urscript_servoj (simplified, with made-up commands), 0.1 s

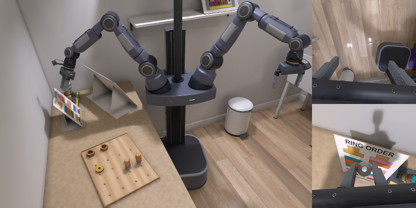R joints 99 14 5 89 33 38 116, 94 -740 1053, 30 -40 -87, -81 -59 0, 33. L joints 31 13 -2 83 -17 73 -29, 387 497 1120, 0 0 -100, 0 -100 0, 110. Torso joints 588. Base. Camera 1331 -228 1730, -82 4 -57, 8 100 -5
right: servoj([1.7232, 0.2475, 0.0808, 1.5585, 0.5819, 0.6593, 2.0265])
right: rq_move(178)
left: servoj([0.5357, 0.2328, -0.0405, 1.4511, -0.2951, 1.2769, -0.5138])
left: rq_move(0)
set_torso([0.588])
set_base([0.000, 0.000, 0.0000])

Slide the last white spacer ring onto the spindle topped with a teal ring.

right: servoj([1.7884, 0.2977, 0.0297, 1.4757, 0.6213, 0.7078, 2.0138])
right: rq_move(255)
set_base([0.000, 0.000, -0.0001])
